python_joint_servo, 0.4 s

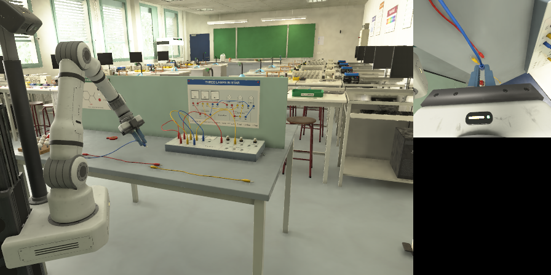R joints -66 17 115 -37 62 -26, 340 341 110, 44 -33 -84, 85 45 27, 11. Torso joints 432. Base. Camera 260 -1012 525, 27 92 -29, 96 -29 -3
arm.servo_j([-1.156, 0.289, 2.009, -0.646, 1.088, -0.447])
arm.gripper.move(0.011)
torso.move(0.432)
base.move(0.000, 0.000, 0.000)

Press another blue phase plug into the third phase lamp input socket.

arm.servo_j([-0.868, 0.271, 1.926, -0.557, 0.895, -0.513])
arm.gripper.move(0.000)
